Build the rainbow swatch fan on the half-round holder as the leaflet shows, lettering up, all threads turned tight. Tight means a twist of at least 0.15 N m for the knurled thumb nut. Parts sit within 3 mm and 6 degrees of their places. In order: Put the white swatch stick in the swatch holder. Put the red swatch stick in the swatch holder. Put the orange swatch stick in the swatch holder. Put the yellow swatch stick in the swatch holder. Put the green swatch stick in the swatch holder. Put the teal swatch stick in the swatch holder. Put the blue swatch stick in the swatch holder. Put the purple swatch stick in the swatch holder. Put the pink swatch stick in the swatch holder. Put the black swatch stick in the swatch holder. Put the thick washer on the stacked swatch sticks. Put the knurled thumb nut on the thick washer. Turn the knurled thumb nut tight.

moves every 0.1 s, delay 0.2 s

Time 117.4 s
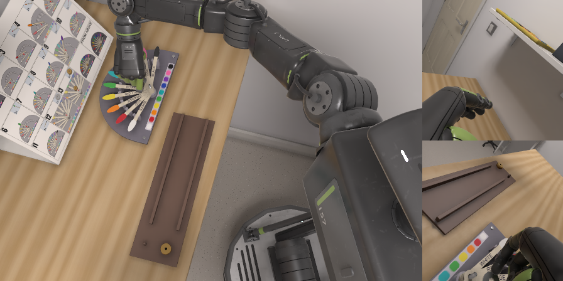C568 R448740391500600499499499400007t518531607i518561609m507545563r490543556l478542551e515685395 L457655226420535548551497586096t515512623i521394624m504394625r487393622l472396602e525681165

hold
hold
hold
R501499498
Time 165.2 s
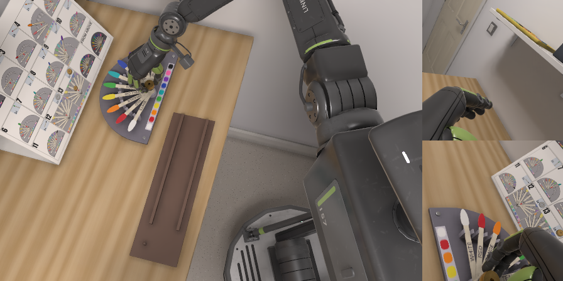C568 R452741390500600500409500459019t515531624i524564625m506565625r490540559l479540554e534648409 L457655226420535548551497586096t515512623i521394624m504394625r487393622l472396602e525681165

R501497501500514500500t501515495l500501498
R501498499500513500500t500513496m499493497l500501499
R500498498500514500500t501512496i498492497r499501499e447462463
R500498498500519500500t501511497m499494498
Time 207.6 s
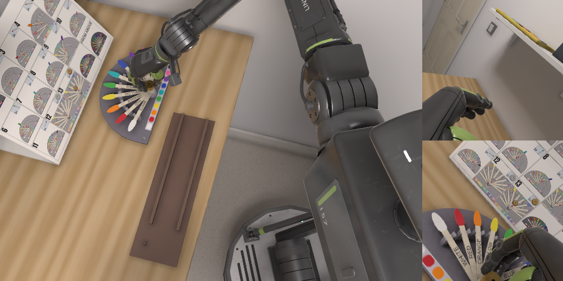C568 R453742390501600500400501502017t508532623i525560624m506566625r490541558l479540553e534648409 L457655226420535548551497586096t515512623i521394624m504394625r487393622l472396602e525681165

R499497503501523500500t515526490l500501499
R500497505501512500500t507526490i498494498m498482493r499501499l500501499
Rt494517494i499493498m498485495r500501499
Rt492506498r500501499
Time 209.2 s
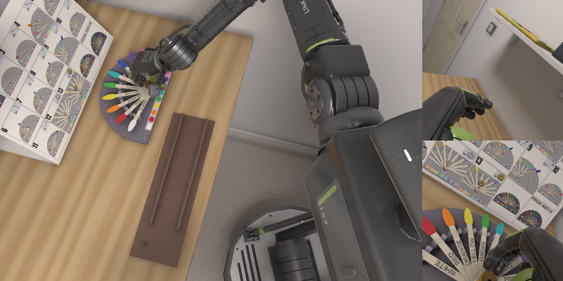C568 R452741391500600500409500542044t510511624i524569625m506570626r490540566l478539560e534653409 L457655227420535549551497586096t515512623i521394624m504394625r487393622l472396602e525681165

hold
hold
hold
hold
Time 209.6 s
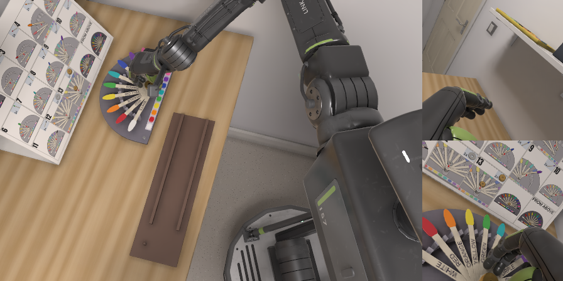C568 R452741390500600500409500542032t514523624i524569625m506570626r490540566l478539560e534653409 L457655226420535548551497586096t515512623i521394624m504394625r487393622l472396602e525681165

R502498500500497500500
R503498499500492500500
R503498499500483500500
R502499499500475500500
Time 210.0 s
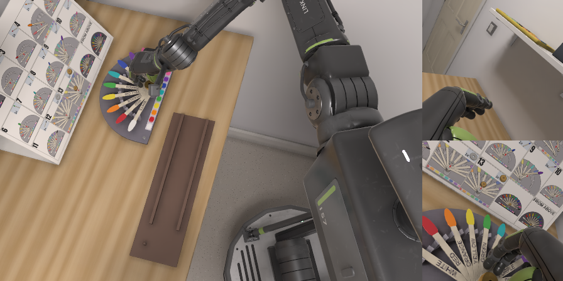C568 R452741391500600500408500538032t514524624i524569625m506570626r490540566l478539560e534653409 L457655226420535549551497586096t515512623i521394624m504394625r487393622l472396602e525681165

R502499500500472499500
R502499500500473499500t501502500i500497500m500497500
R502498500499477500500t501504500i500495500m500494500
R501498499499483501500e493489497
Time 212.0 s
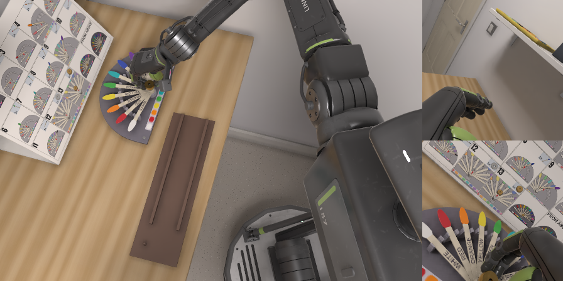C568 R452741390500600500403500522017t509531623i525562625m507564625r490540557l479540552e534649409 L457655226420535549551497586096t515512623i521394624m504394625r487393622l472396602e525681165

Rt513525490i498490496m499488495
R501498501500504500500t514524491
Ri498491497r499501499
Rt514524491
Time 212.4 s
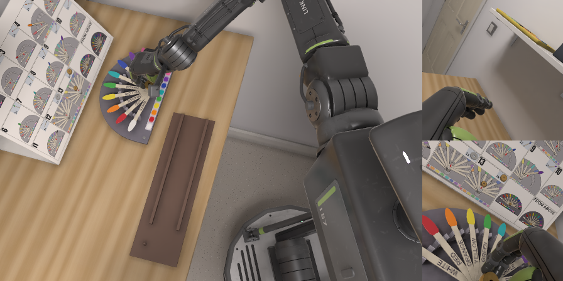C568 R452741390500600500409500541018t510530623i524561625m507564625r490542556l478541551e534653409 L457655226420535548551497586096t515512623i521394624m504394625r487393622l472396602e525681165

Rt509516495i498494498m499492497
Rt502504499i499498499m500498499r501500500
Rt499499500i500501500m500501500
Rt499497500i500504500m500504500
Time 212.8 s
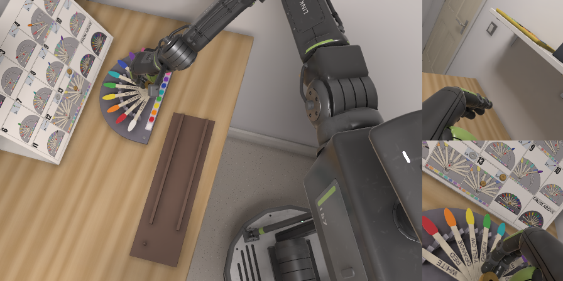C568 R452741390500600500409500541018t511530623i525562625m506564625r490543556l478541551e534653409 L457655226420535548551497586096t515512623i521394624m504394625r487393622l472396602e525681165

Rt501495500i500506500m500506500r500499501l500500501
Rt503495500i499507500m500505500r500497503l500499503
R501499499t504497500i499504500m500502500r499498506l501497504
Rt504499501i499502501l501498505
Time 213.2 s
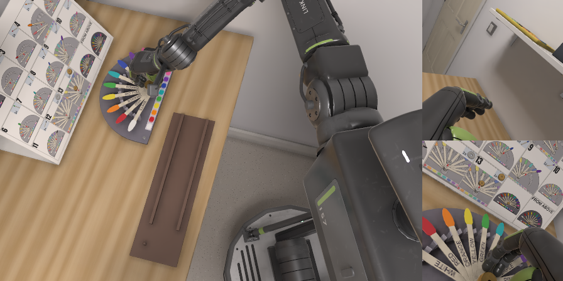C568 R452741391500600500409500542028t510525624i525567625m507569625r491542556l478541551e534653409 L457655226420535549551497586096t515512623i521394624m504394625r487393622l472396602e525681165

Rl500499503
Rr500500502l500500502
Rr500500502l500500502
Rt500501500r500500502
Rr500500502l501500502
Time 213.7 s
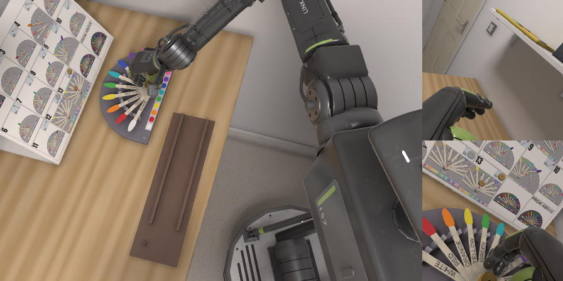C568 R452741391500600500409500542032t515523625i524570626m507570625r490540562l478539557e534653409 L457655226420535549551497586096t515512623i521394624m504394625r487393622l472396602e525681165

R501495499t500497500i500504500m500504501r500500502
R501486499r500500502l500500502
R503475498t500494500i500505500m500505500l500500501
R508464496
R514459492t500495500i500504500m500505500
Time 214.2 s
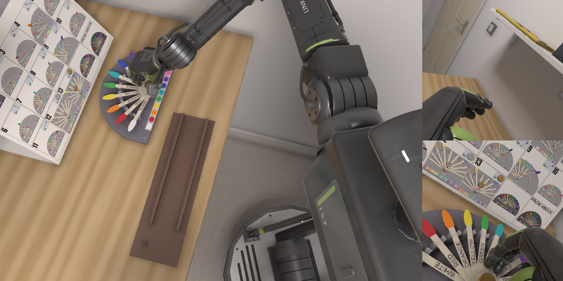C568 R452739391500600500409500542036t515522625i524573626m507573626r490540565l479539559e534651409 L457655226420535548551497586096t515512623i521394624m504394625r487393622l472396602e525681165

R518461489
R520468488t500497500i500504500
R516476490m500502500
R511484493
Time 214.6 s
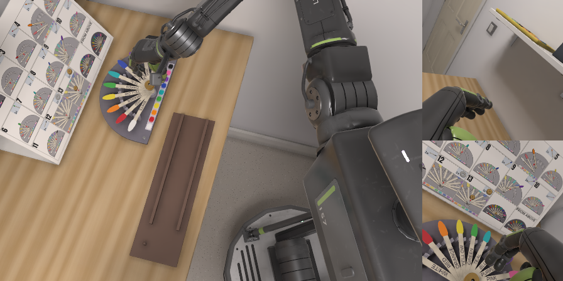C568 R456725388500600500409500542045t515517625i524576626m507577625r490540566l479539560e538635407 L457655226420535548551497586096t515512623i521394624m504394625r487393622l472396602e525681165

R505492497
R502497499
hold
hold
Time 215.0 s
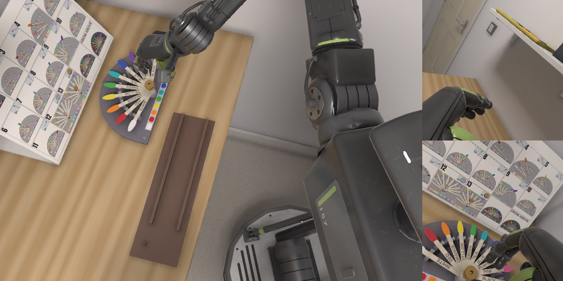C568 R462716385500600500409500542050t514515625i524579626m507580626r490540566l479539560e542627405 L457655226420535548551497586096t515512623i521394624m504394625r487393622l472396602e525681165

hold
hold
hold
hold
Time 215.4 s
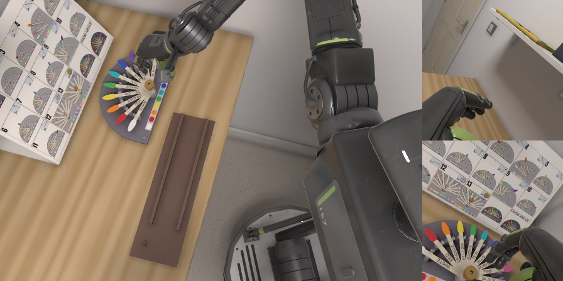C568 R462716385500600500409500542050t514515625i524579626m507580626r490540566l479539560e542627405 L457655226420535549551497586096t515512623i521394624m504394625r487393622l472396602e525681165

hold
hold
hold
hold
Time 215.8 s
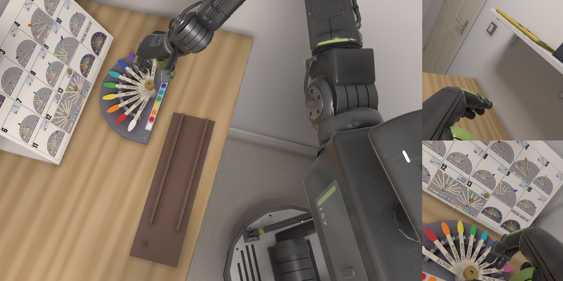C568 R462716385500600500409500542050t514515625i524579626m507580626r490540566l479539560e542627405 L457655226420535548551497586096t515512623i521394624m504394625r487393622l472396602e525681165

done
